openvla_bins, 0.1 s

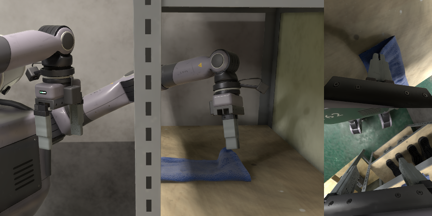R -221 62 810, 0 97 24, 42 -22 88, 94. L 176 90 909, 8 99 -11, -49 -6 -87, 2. Camera 1317, 0 -97 -24

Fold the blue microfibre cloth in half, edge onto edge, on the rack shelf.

128 128 128 128 128 128 255 129 134 132 128 131 129 1
